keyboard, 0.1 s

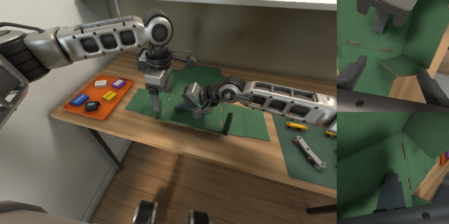R 40 375 358, -64 69 34, -68 -71 19, 0. L -24 306 335, 0 100 -1, -28 -1 -96, 86. Base. Head 9 49. Camera 391, 0 75 66, 100 0 0

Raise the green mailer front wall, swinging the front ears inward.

L> d4 f2 w12 x1
